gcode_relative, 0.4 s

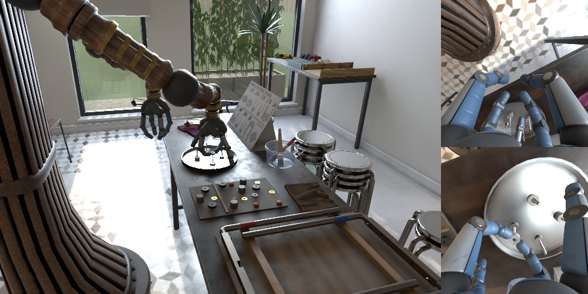R 623 112 57, 0 0 -100, 86 50 0, 19, tips 0 -19 162, 132 0 169, -1 20 162, -121 0 174. L 397 289 109, 0 0 -100, -26 97 0, 40, tips 0 30 179, 30 0 179, 0 -30 179, -30 0 179. Base. Camera 307 -1192 685, 24 88 -40, 97 -26 1

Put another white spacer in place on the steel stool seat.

T1 G91 G1 X0.2 Y-0.7 Z-26.8 A0.0 B0.0 C0.0 S3.8
T1 M100 (thumb) 0.0 1.2 0.0
T1 M100 (index) -3.9 0.0 2.7
T1 M100 (middle) -0.6 -1.0 0.5
